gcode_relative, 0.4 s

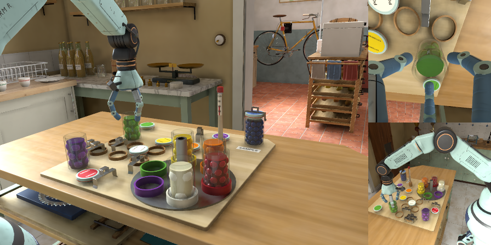R 594 155 96, 0 0 -100, 34 94 1, 65, tips 0 -40 146, 35 21 146, -36 20 147. Base. Camera -143 -511 366, 81 51 -30, 52 -85 -4

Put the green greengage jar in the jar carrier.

G91 G1 X-0.1 Y0.2 Z-2.4 A0.0 B0.0 C0.0 S51.3
M100 (thumb) 0.0 6.2 0.0
M100 (index) -5.1 -3.7 0.1
M100 (middle) 6.3 -2.3 0.1
